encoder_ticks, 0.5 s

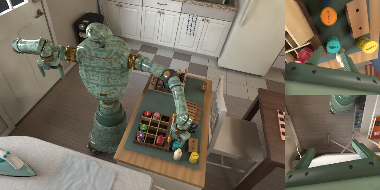R joints 135 56 -89 118 -107 139 -165, 331 -245 337, 0 0 -100, 0 100 0, 110. L joints -59 131 30 51 154 -84 -32, 534 559 103, 2 1 -100, 67 74 2, 58. Torso joints 361. Base. Camera 1227 354 1149, -71 -3 -70, -11 99 6
3582,2689,1041,3393,835,3627,172,110,1377,3538,2388,2623,3799,1095,1686,58,361,0,0,2048

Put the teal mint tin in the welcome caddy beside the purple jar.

3582,2689,1041,3393,835,3628,173,110,1327,3540,2399,2593,3809,1105,1666,55,361,0,0,2048
